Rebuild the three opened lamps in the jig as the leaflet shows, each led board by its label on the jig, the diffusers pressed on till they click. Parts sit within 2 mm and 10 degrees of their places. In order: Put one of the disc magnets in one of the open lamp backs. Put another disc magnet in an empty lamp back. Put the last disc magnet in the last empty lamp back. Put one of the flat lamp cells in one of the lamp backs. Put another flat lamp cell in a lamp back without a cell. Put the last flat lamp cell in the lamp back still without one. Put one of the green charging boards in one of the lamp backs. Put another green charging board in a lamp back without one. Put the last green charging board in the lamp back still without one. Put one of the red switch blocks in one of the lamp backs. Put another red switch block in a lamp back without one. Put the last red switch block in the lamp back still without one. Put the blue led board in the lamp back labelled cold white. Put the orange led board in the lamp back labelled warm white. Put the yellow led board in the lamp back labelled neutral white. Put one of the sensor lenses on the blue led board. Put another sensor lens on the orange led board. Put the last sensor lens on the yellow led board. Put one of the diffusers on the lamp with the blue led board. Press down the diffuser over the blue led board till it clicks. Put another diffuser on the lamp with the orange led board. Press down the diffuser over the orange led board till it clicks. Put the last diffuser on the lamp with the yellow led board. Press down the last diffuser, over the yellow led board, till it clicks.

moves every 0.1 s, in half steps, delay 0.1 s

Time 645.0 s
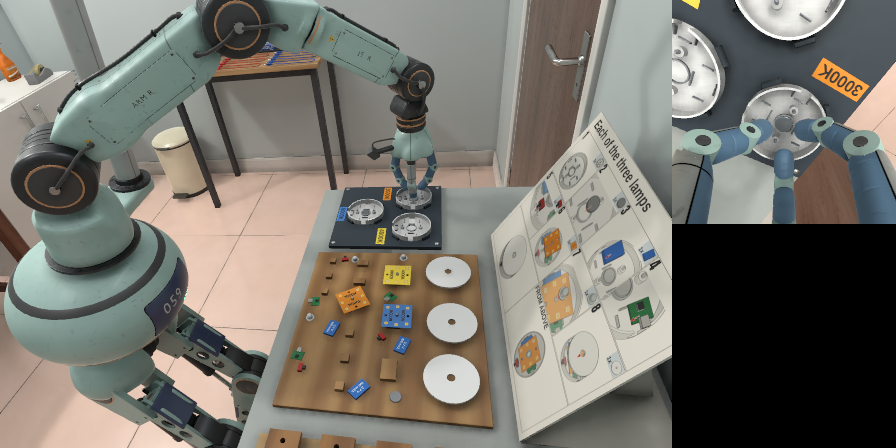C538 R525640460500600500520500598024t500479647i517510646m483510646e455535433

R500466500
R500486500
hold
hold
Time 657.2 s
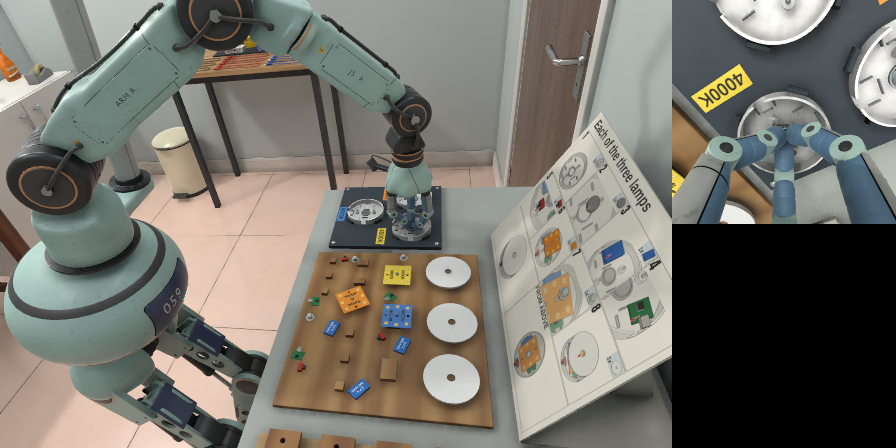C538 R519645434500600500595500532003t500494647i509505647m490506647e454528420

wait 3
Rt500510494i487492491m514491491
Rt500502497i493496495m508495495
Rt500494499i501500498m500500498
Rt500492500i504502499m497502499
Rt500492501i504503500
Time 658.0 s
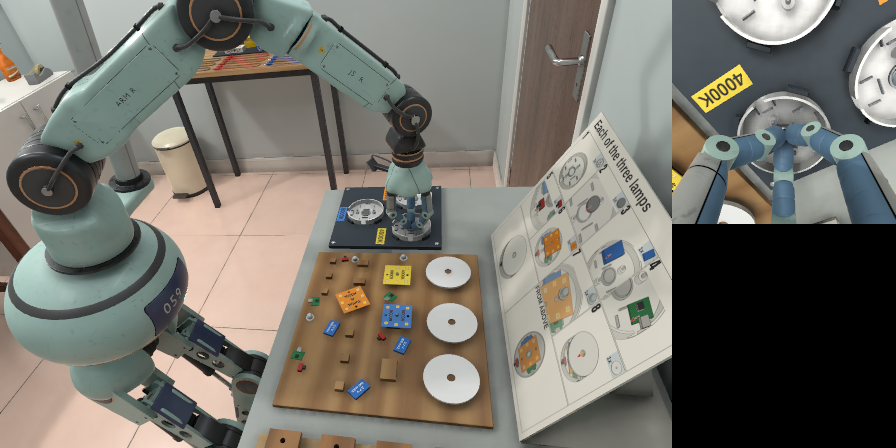C538 R519645434500600500595500532004t500492646i509505646m490505647e454528420

Rt500495501
R500498500
R500494500
R500484500t500491500i506504500m494504500
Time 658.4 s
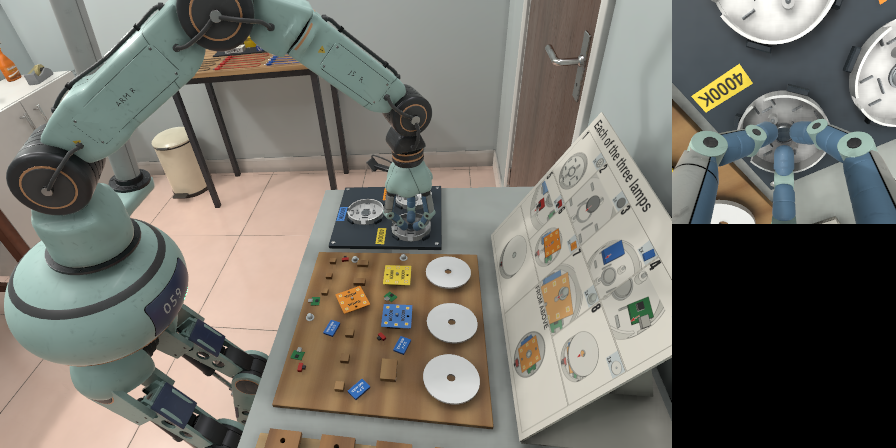C538 R519645434500600500595500532014t500485646i513507646m487507646e454528420

R500472500
R500464500t500495500
R500456500
R500462500t500501500
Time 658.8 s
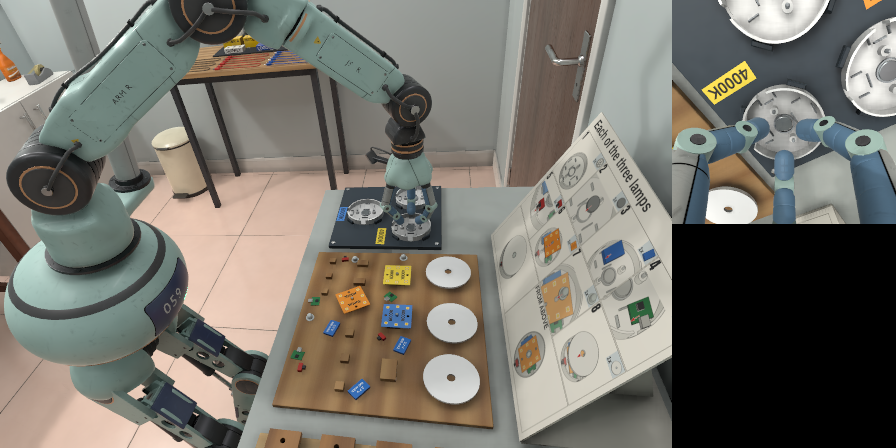C538 R519640434500600500595500532027t500477646i518511646m482511646e452525420

hold
hold
hold
R503504499504500489500t500497500i503501500m497501500
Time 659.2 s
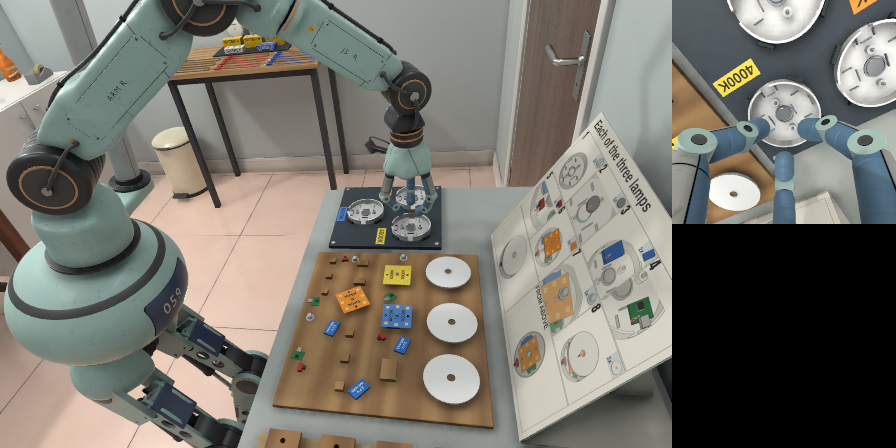C538 R519635434500600500595500532028t500478646i519511646m481511646e450522419

R503510499509500476500
R503512499511500472500
R503512499509500471500
R501516498509500471500
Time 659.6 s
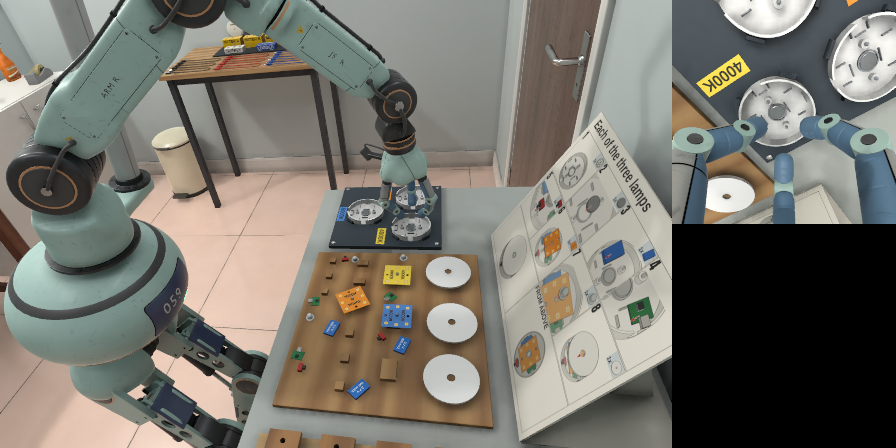C538 R520637434514599505594485531033t500475646i521512646m479512646e448518418

R498514499511500472500
R498508499506500483500
hold
R500500500
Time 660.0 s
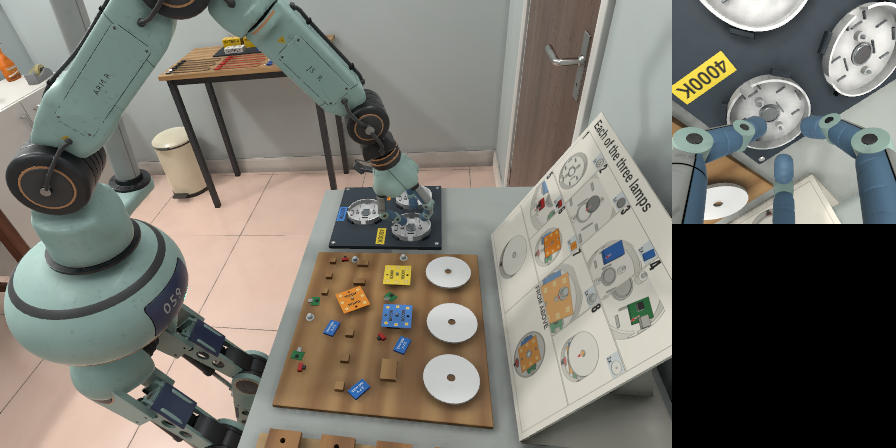C538 R521639433532594511589466530034t500475647i522512646m478512646e445515416

hold
hold
R498504499
R498510499501500498500
R501512498
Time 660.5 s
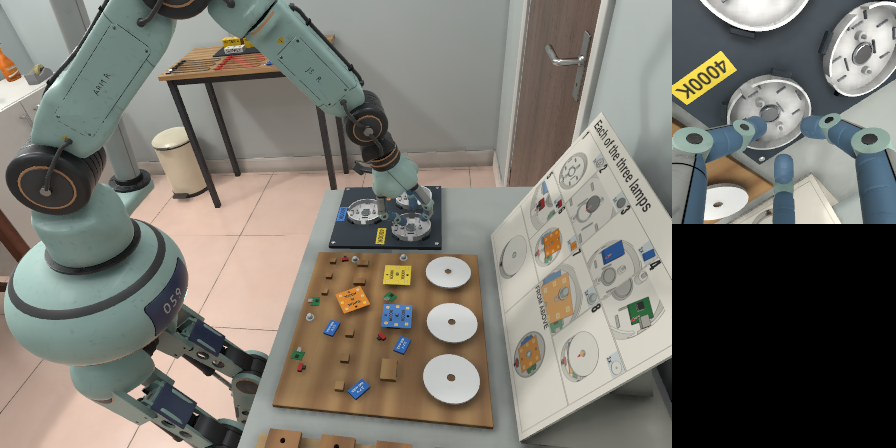C538 R521640433532594511589466530034t500475647i522512646m478512646e445515416

R501512498
R500510500
R500508500
R500508500
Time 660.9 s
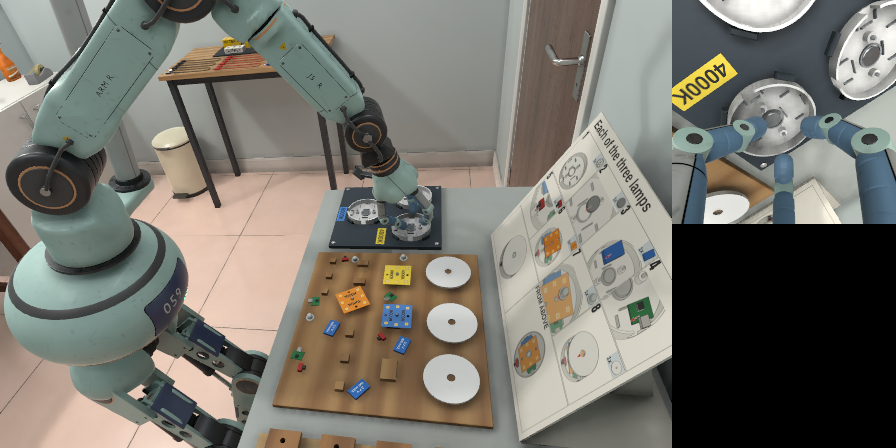C538 R521642433533594511589466530034t500475647i522512646m478512646e446516416

R500508500
hold
hold
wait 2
R503500503
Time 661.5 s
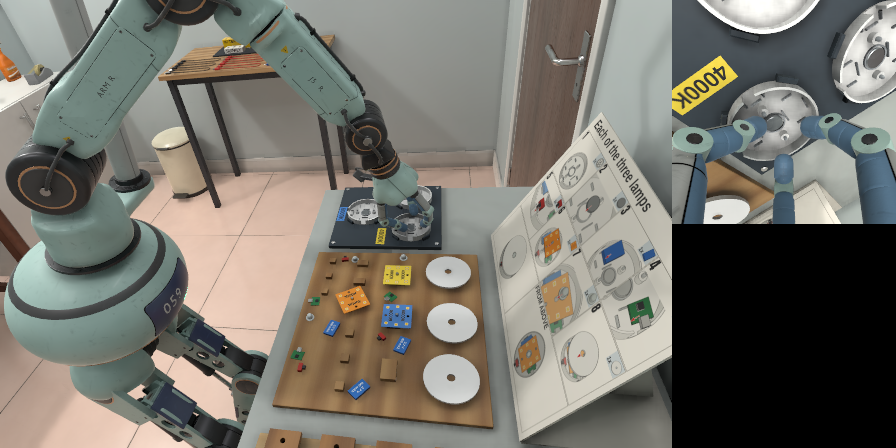C538 R521643433533594511589466530034t500475647i522512646m478512646e447517416

R505500504
hold
R504500501
R506500502
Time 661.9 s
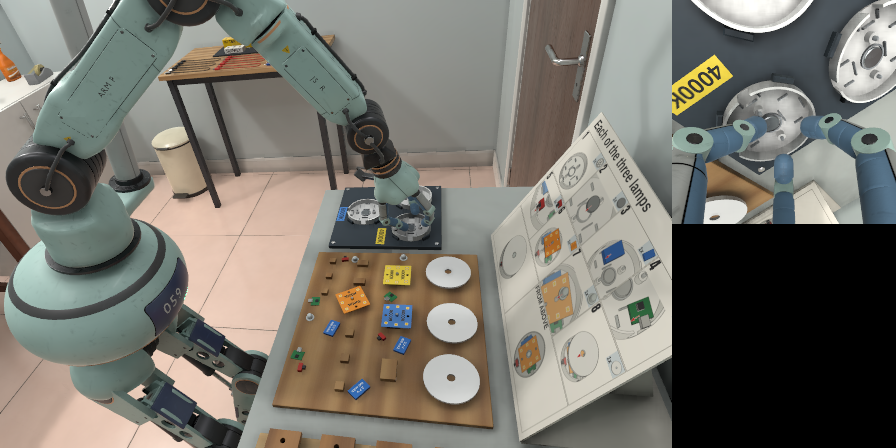C538 R521643434533594511589466530034t500475647i522512646m478512646e447518416

hold
hold
R499498502499500502500t500498500i502501500m498501500
R500490500496500511500t500497500i502502500m497502500
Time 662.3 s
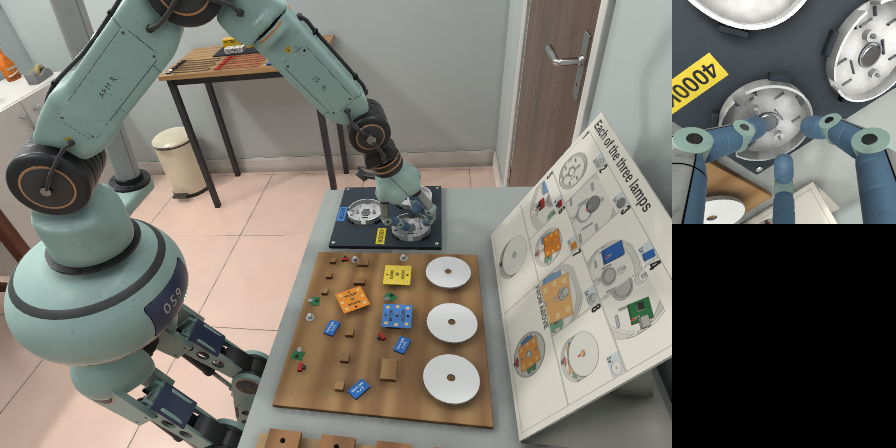C538 R522643434532594511589466530034t500475646i522512646m478512646e448518416

R500482500491500522500
R498478499489500528500
R496478499490500531500
R494480498490500531500
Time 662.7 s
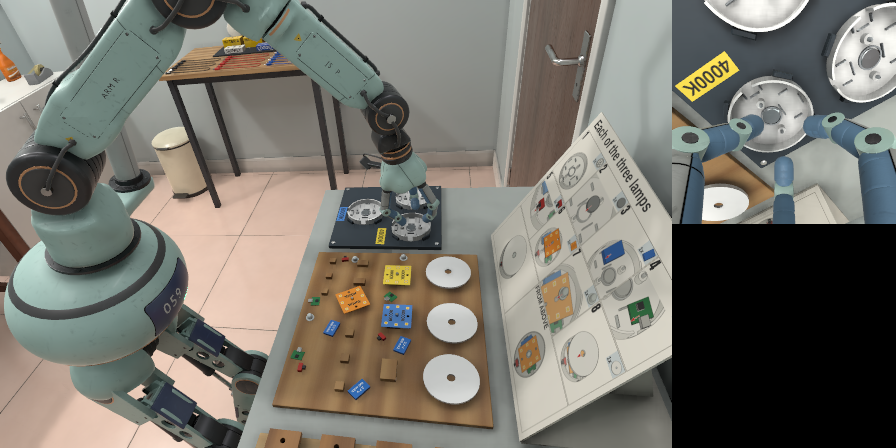C538 R521640434516599505593483531040t500472647i524514646m476514646e448519418

R494482498489500528500
R496490499494500517500
hold
R500500500
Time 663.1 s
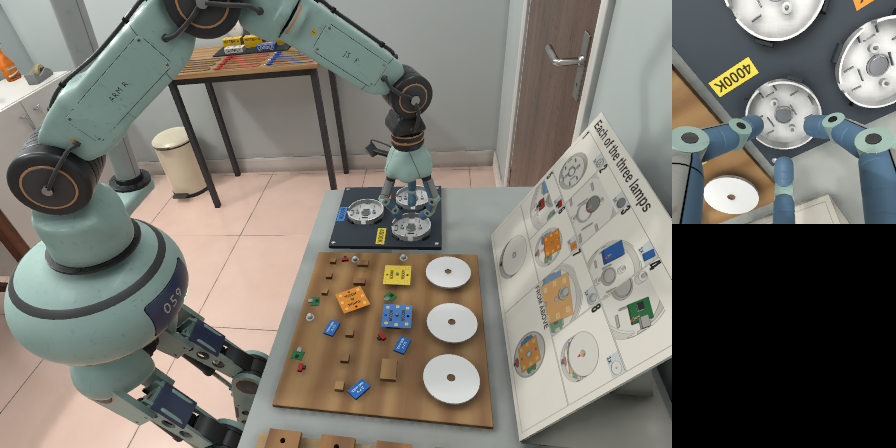C538 R520637433500600500595500532040t500472647i524514646m475514646e451523419

hold
R500496500500502500500t500505500i497498500m504498500
R496478494500506500500
R490460486500516500500t500505500i497498500m504498500
R477464465500538500500t500503499i496498499m504497499
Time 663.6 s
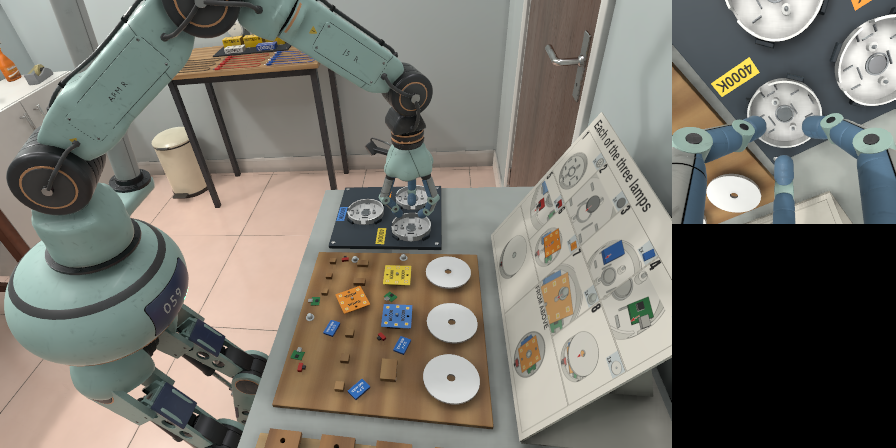C538 R520635433500600500595500530034t500475647i522513646m478513646e450522419

R464482448499560502500t500512495i486491493m514491493
R459494439499572502500t500504499i496498499m504497499
R457500439500574500500t500508497i491494496m510495496
R457502439500572500500t500493503i507504504m493504504
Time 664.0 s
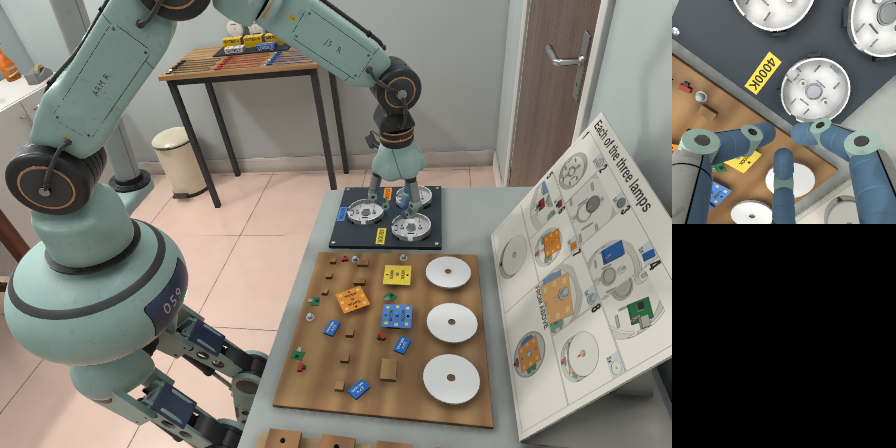C538 R513630423500600500600500490014t500484644i513507643m487507643e445515414

R459502439500572500500
R459502439497572501500
R459502439497572501500
R459502439500572500500m499501500
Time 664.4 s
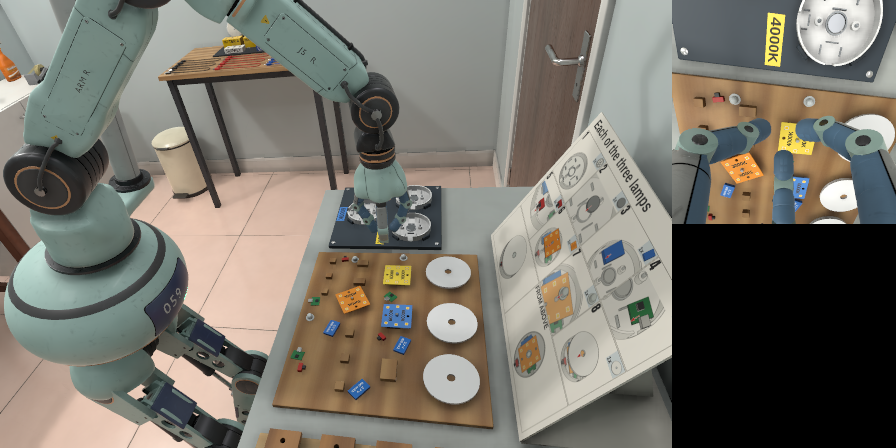C538 R503630409500600500579500439027t500478646i518510646m482510646e440509407

R459502439500570500500
R459502439499570502500
R459504439497572501500
R457502439497574501500
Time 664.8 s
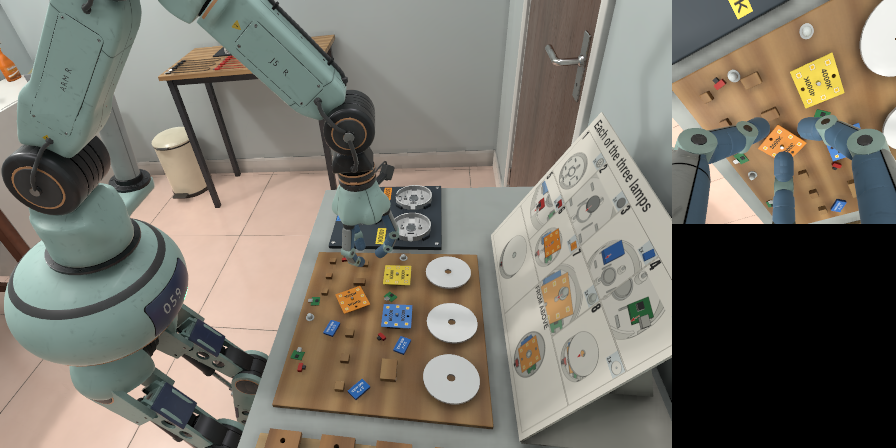C538 R494631396500600501536501407029t500477647i519511646m481511646e435505401

R458502441500572500500
R458504441500570500500
R459510439497568501500
R461524445497554501500
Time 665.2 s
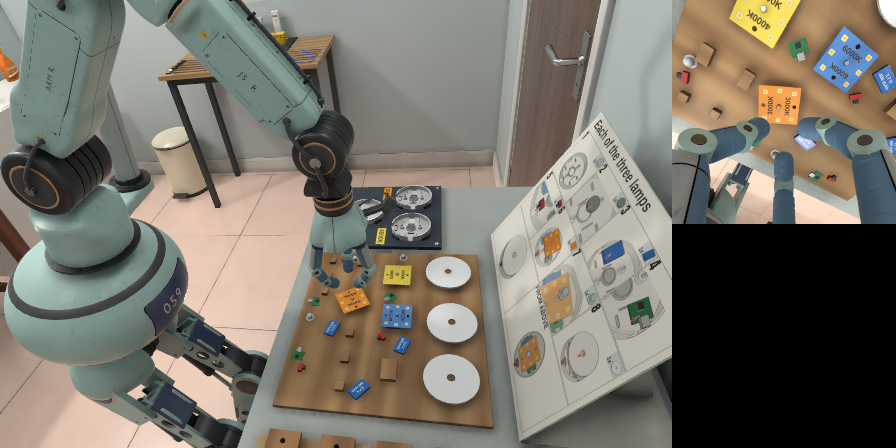C538 R485631383500600501481501402029t500477647i519511646m481511646e431502396

R468536454500536500500
R480544473500518500500
R493542491
R500526500
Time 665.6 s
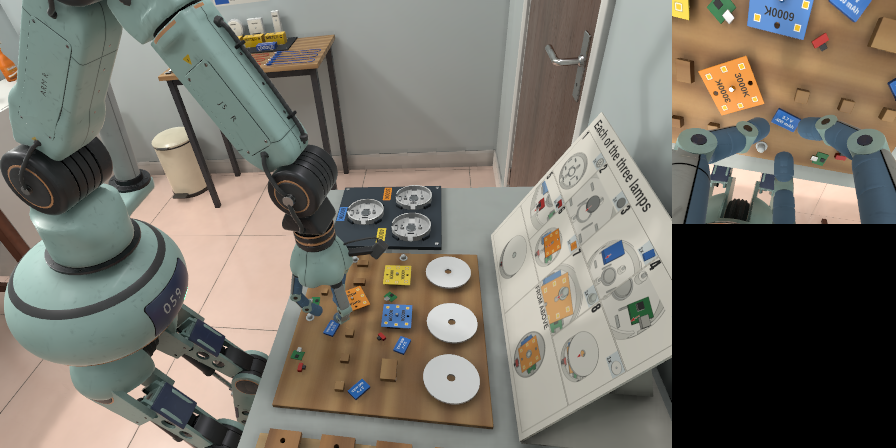C538 R478638373500600501452501412029t500477647i519511646m481511646e433505390

hold
hold
R498500499
hold
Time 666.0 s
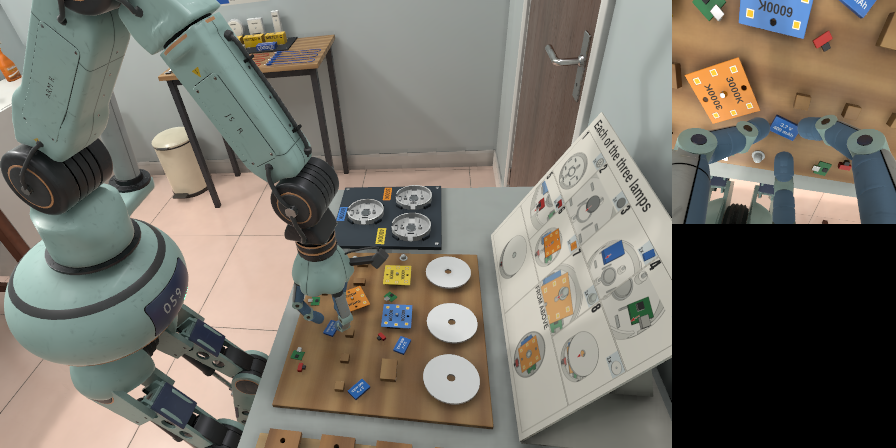C538 R478642373500600500452500412029t500477647i519511646m481511646e435506390

R496502499
R492502499500498500500
R494506500
R498510499
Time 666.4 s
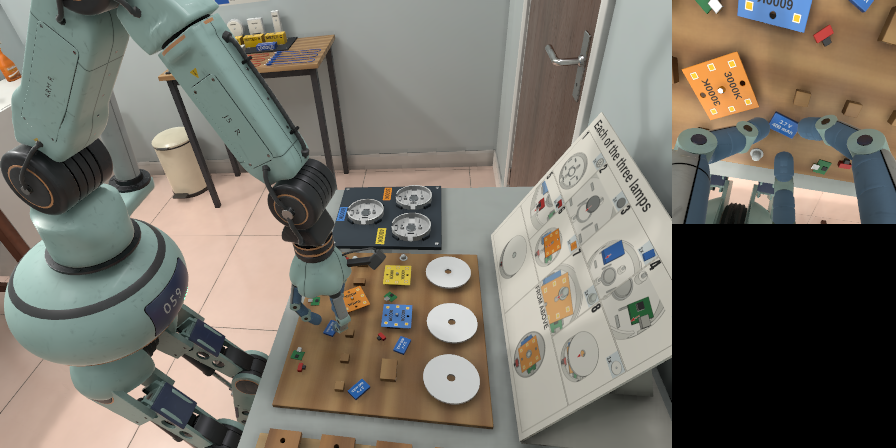C538 R477642372500600500453500412029t500477647i519511646m481511646e434506389

R500512500
R502510501
R500510500
R500510500
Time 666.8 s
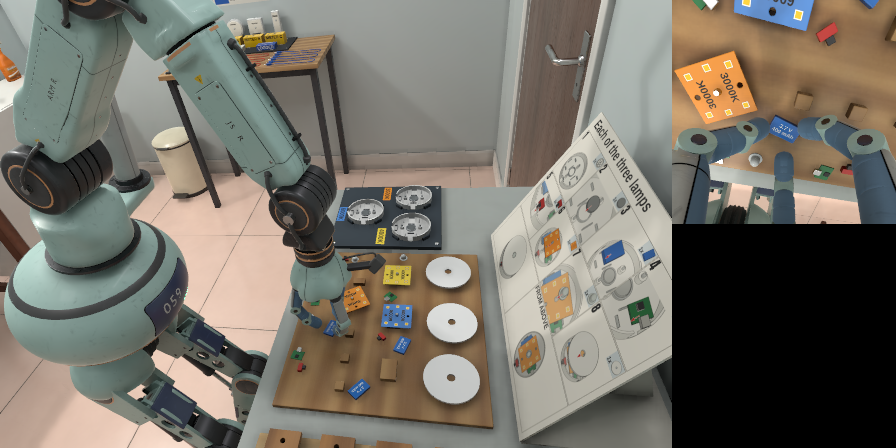C538 R477645372500600500453500412029t500477647i519511646m481511646e436508389

R500510500
R500508500
R500506500
R500506500
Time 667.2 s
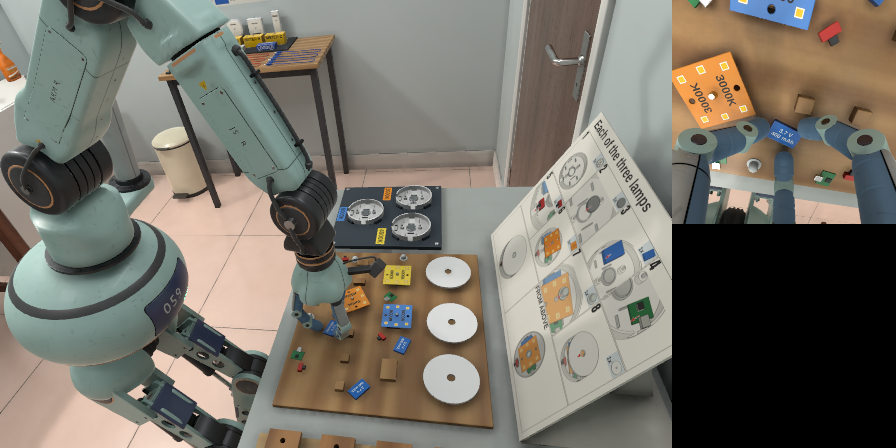C538 R477647372500600500453500412029t500477647i519511646m481511646e437509388

R500506500
R500506500
R500506500
R500500500
hold
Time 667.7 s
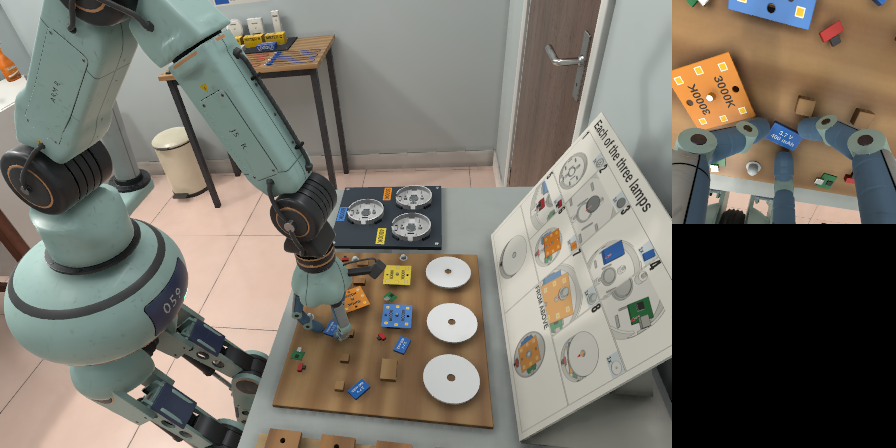C538 R477647372500600500453500412029t500478646i519511646m481511646e437509388

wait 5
R500500500t500506500i495497500m505497500
Rt500502499i498499499m502499499
Rt500505498i493496497m507496497
R500500500t500509497i488493495m511494495
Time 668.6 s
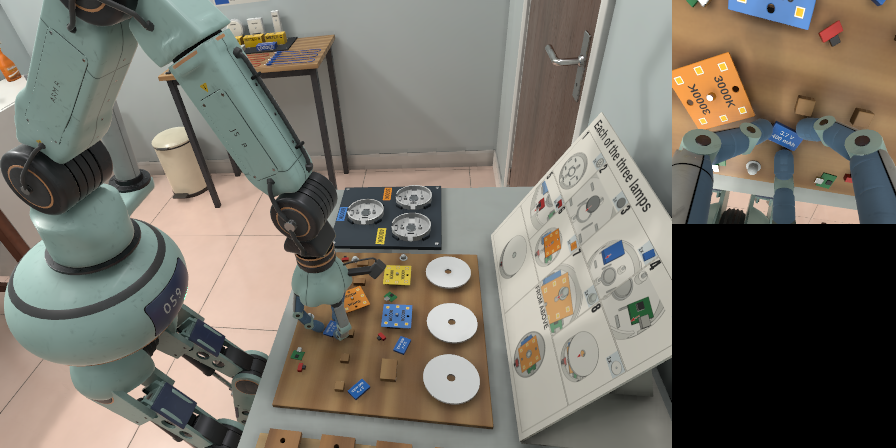C538 R477647372500600500453500412023t500481646i517510646m483510646e437509388

Rt500509497i488493495m511494495
Rt500497502i503502502m497502502
Rt500497501i499501500m502500500
Rt500500499i494498497m506498497
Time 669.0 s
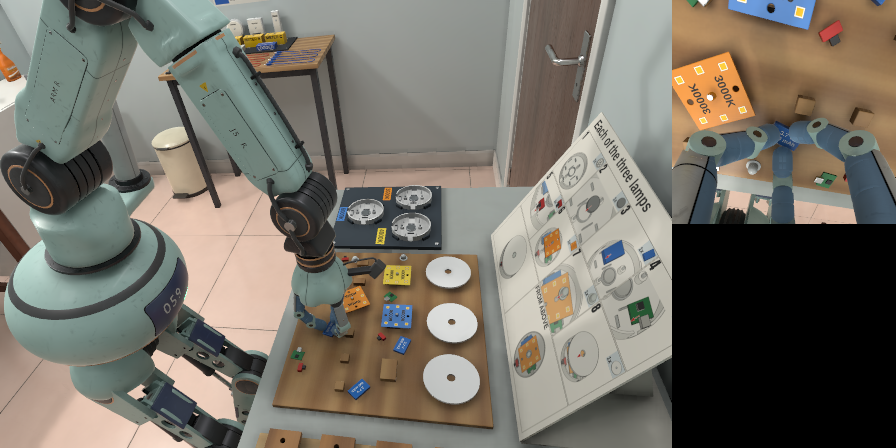C538 R477647372500600500453500412013t500487644i513506645m486507645e437509388

Rt500505498i489495495m511494495
hold
Ri490495495
hold
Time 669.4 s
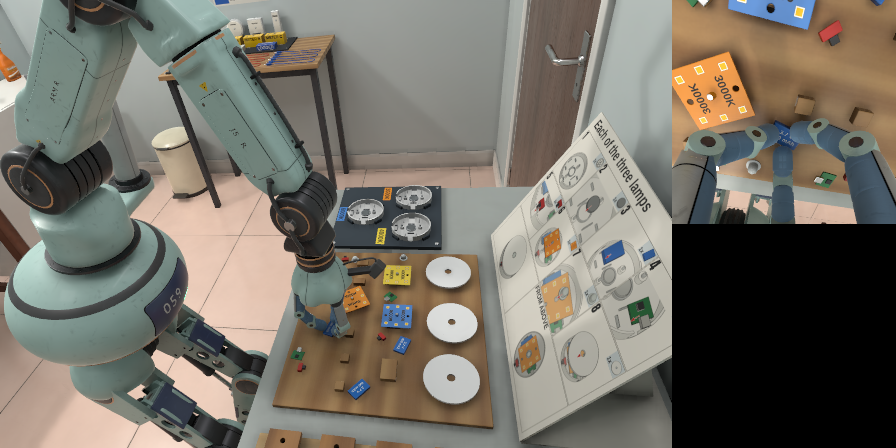C538 R477647372500600500453500412013t500487644i513507645m486506645e437509388

hold
R500498500
R500492500
R500486500
R500480500
R501462503500498500500
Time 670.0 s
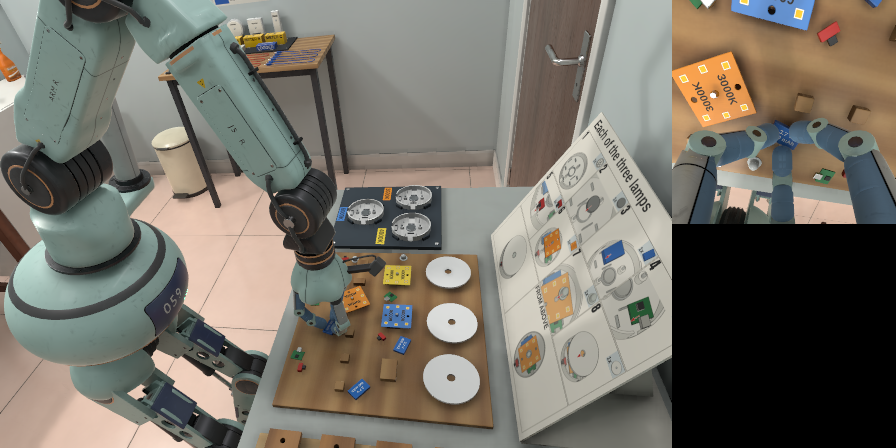C538 R477645372500600500453500412013t500486644i513506645m486506645e436508389

R503448510500492500500
R510452540500470496500
R519464574501446492500
R522480594504434491500
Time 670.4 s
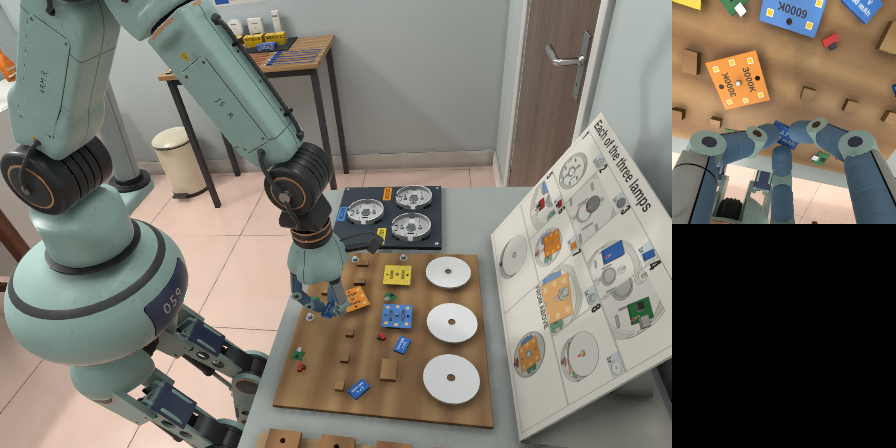C538 R478636376502600500463501407012t500487644i513506645m486506645e430502392

R524490599504432491500
R526496600506432490500
R525498597508434490500
R525498597510432491500
